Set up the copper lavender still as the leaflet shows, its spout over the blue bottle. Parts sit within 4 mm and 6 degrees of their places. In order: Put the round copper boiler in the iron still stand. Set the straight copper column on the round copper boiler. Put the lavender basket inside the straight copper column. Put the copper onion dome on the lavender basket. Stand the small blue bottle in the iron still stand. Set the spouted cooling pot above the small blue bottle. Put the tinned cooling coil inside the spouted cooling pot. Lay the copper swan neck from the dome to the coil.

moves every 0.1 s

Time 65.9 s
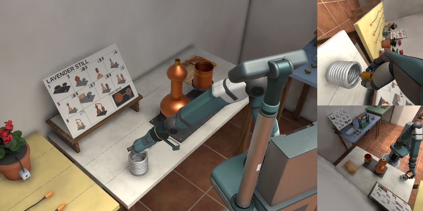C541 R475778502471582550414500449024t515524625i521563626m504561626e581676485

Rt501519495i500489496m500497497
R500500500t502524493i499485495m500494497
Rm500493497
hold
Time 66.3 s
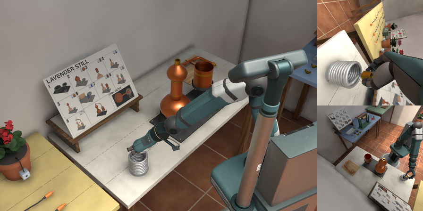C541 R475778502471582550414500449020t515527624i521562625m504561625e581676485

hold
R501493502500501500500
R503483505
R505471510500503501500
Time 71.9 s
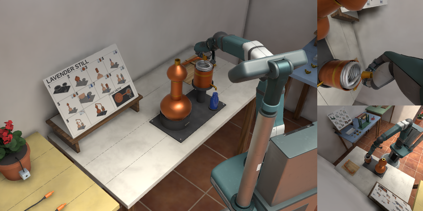C541 R557739621530584546417499556020t515527624i521562626m504561625e597675502

R500519499
R500514499
R500509499
R500504500
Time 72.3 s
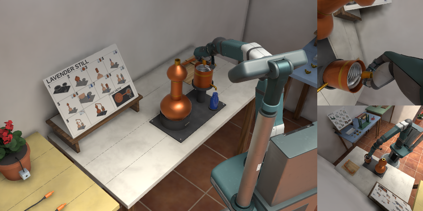C541 R557745621530584546417499556020t515527624i521562626m504561625e597676503

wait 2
R501500499
R501501500t501516495i500488496m500495498
Rt500505499i500496499m500498500
Rt500499500i500501500m500501500
Rt500497500i500503500m500503500
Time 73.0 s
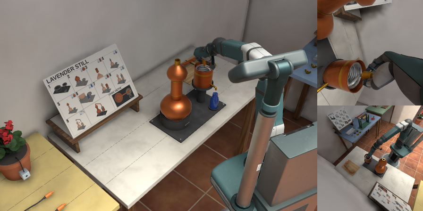C541 R557745621530584546417499556022t514526624i521563626m504562626e597676503

Rt500495500i500505500m500505500
Rt501489499i500514499m500512499
R500498499t501493500i500511500m500512500
R498489496t501497500i500507500m500508500
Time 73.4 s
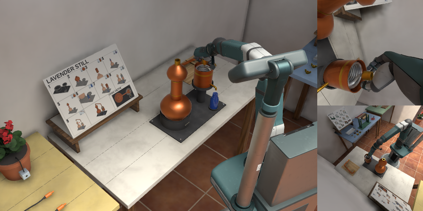C541 R558745621530584546417499556042t515517624i521575625m504573625e597676503

R496479491500499500500i500501500
R493472484500498501500
R490468477499498502500
R486466470498498502500
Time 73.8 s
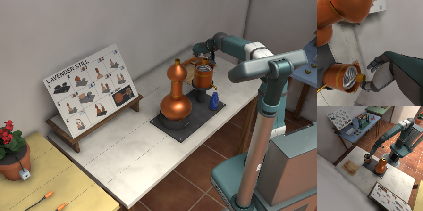C541 R555734614528584546416498554043t515518624i521576625m504575625e599674496

R483465465498497503500
R482468461498497503500
R481470459498496503500
R478472458497495504500
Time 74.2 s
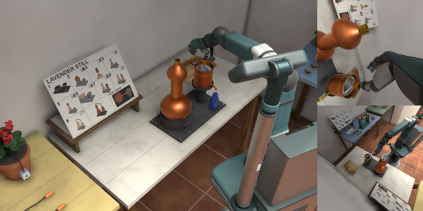C541 R547721598522586546413496550043t515518624i521576625m504575625e603673484

R477474458497495504500
R475476457497494504500
R473478457497494504500
R471481456496493503500
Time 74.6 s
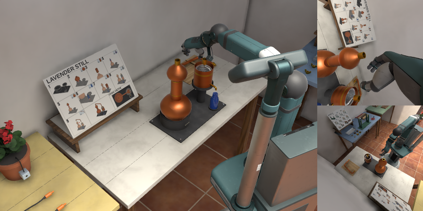C541 R537710581514589544410493543043t515518624i521576625m504575625e608673476

R470484456496492503500
R469486456496492503500
R468488455496492504500
R467490455496491503500
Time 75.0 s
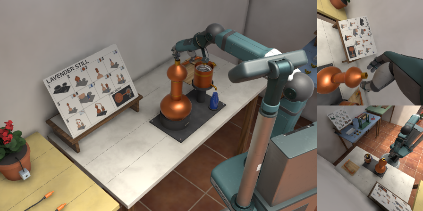C541 R525704563505591541406491533043t515518624i521576625m504575625e612673474

R466492455496491503500
R465495454495491503500
R465497454495491503500
R465498454495490502500
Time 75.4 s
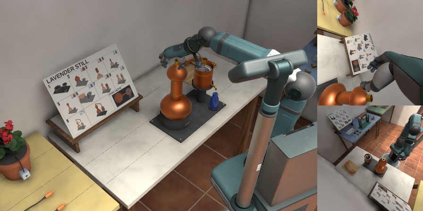C541 R511702545497593536403488521043t515518624i521576625m504576625e614673475

R465499454496490502500
R465501454495491502500
R465502454495491502500
R465503454495491502500
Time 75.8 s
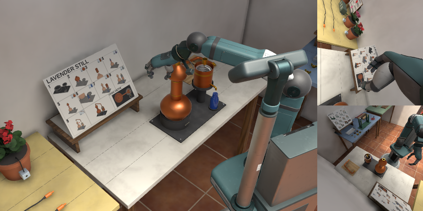C541 R497701527490595529401487509043t515518624i521576625m504575625e611673479

R465504453495492502500
R466504453495492502500
R466504453495492501500
R467504454496493501500
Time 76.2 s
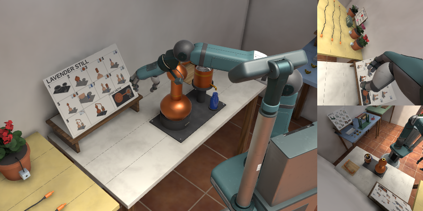C541 R483703509486597522401486499043t515518624i521576625m504576625e604673482

R468505456496493501500
R474505463496495501500
R480504472497496501500
R489502483
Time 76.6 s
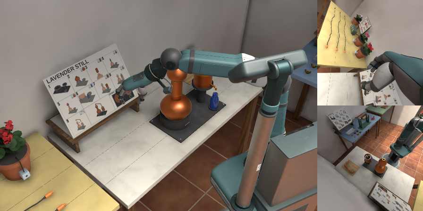C541 R472704495484597516401485492043t515518624i521576625m504576625e595673483

hold
hold
hold
hold
hold
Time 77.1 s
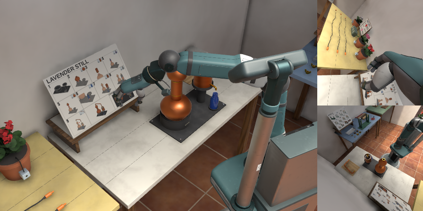C541 R471705493483597516402484491043t515518624i521576625m504576625e595673483

B500500498
B500500492
B500500482
B500500472
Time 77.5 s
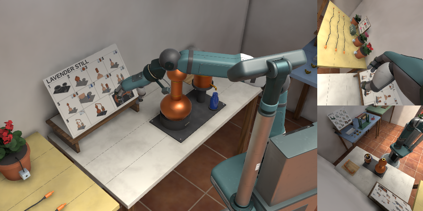C541 R472705497484597516401484494043t515518624i521576625m504576625e595673483

R500500501 B500500463
B500500454
R500500501 B500500446
B500500439
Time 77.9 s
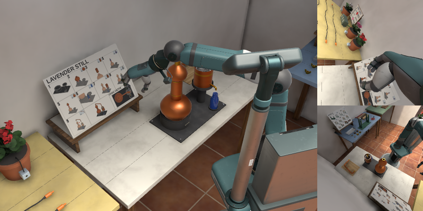C541 R477705517486597518402484508043t515518624i521576625m504576625e597673485

B500500433
B500500428
R501500501 B500500423
B500500420
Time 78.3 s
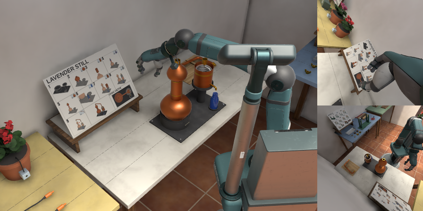C541 R491705545491597521406484529043t515518624i521576625m504576625e601673487

B500500418
B500500417
B500500416
B500500418
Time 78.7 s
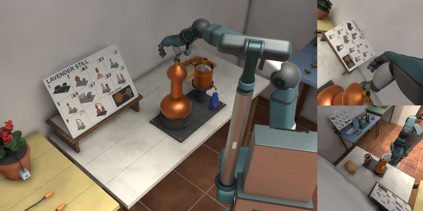C541 R513705571496597523416484552043t515518624i521576625m504576625e606673489

B500500420
B500500423
B500500428
B500500433
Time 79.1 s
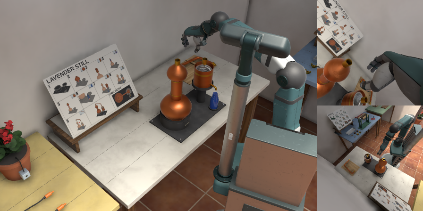C541 R539705590501597523429484569043t515518624i521576625m504576625e611673489

B500500440
R500499500 B500500447
B500500455
B500500464
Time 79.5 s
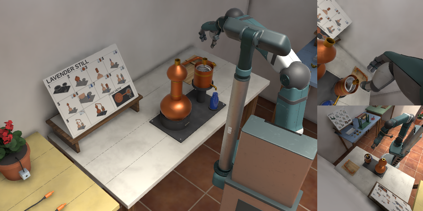C541 R558705600504597523440484579043t515518624i521576625m504576625e614673489

R500500500 B500500473
B500500482
R499500499 B500500491
B504500498
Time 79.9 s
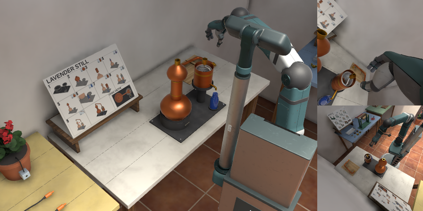C541 R563705602505597522444484581043t515518624i521576625m504576625e616673489

B513500501
B525500501
B536500500
B545500500
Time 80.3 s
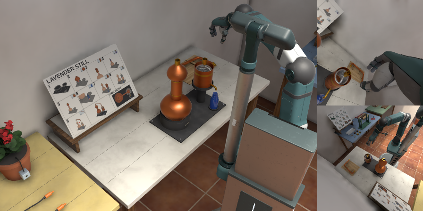C541 R570705611505597522444484581043t515518624i521576625m504576625e621673496

B552500500
B559500500
B565500500
B568500500
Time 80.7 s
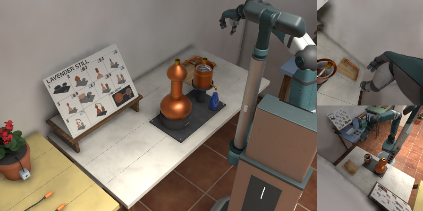C541 R586705631505597522444484581043t515518624i521576625m504576625e636673516

B569500500
B568500499
B566500499
B561500500
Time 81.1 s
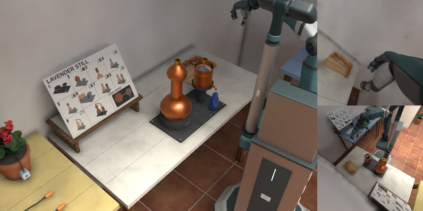C541 R603705654505597522444484581043t515518624i521576625m504576625e653673539

B554500500
B546500500
B537500500
B527500500
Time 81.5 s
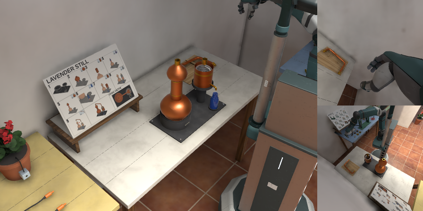C541 R614705669505597522444484581043t515518624i521576625m504576625e665673555

B516500500
hold
hold
hold
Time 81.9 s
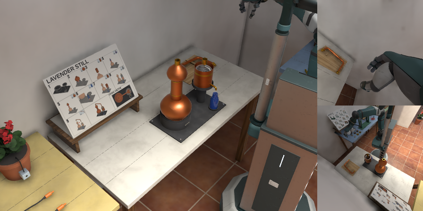C541 R615704671505597522444484581043t515518624i521576625m504576625e668673558

hold
R494508504
R486517507500499501500
R480525512499499501500
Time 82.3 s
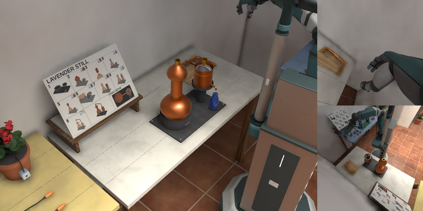C541 R612709673504597522443484581043t515518624i521576625m504576625e667673560

R477529514499498501500
R473534516499498501500
R470538516499498502500
R469539517
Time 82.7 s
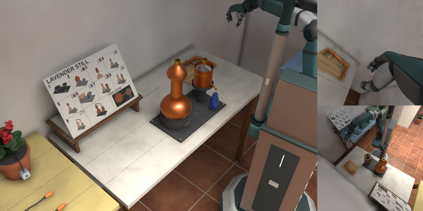C541 R600724680502598520441485580043t515518624i521576625m504576625e661676569

R468539517499499502500
R468538518499499502500
R468538518500499502500
R468539517500499502500
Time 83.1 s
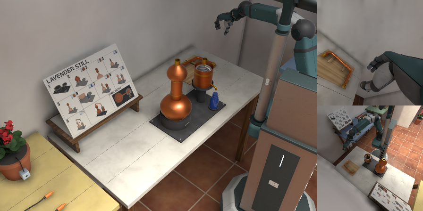C541 R587740688499598518440485579043t515518624i521576625m504576625e653681581

R468538517500499502500
R468539518499499502500
R468538518499499502500
R468538518500499502500
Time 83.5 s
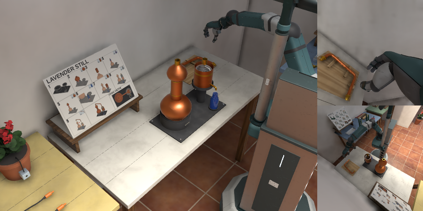C541 R574757696497599516440485578043t515518624i521576625m504576625e644690592

R468538518500499502500
R468538518499499502500
R468538518
R468538518500500502500
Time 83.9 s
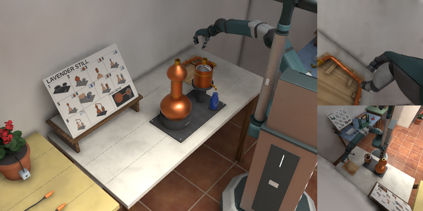C541 R560773704495599515439485578043t515518624i521576625m504576625e634704604

R469538517500500502500
R471538516500500502500
R473538515500500502500
R481533511
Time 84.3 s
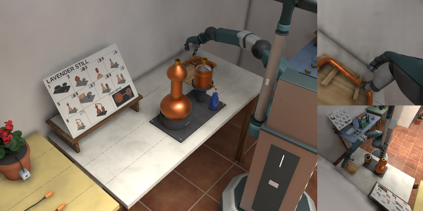C541 R549790710493599513439485578043t515518624i521576625m504576625e626724612

R489525507500500501500
R495512503
R498504501
hold
hold
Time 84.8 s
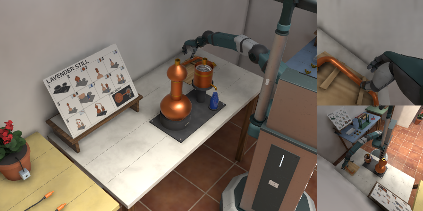C541 R547795711492599513439485578043t515518624i521576625m504576625e623731614

hold
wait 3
R500508500t500505500i500495500m500495500
R500517500
R500522500t500505500i500495500m500495500
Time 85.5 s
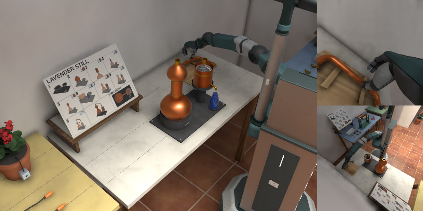C541 R547798711492599513439485578036t515521624i521572625m504572625e623733615

R500520500t500504500m500499500
R501518499t501511498i500493499m501497499
R501516499t500502500i500498500m500499500
R500509500t499498500i500501500
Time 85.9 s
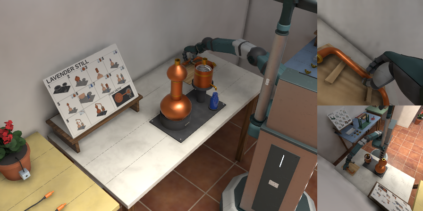C541 R547806711492599513439485578024t516529623i521567625m504569625e623736615

Rt499495501
Rm500501500
hold
Rt500505500i500496500m500495500
Rm500495500
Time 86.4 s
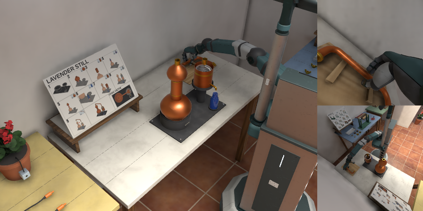C541 R547807711492599514439485578029t515525624i521569625m504569625e622737616

R500500499t500505500i500496500m500495500
Rt500504500i500496500m500495500
Rt500504500i500496500m500495500
Rt500499500i500495500m500495500
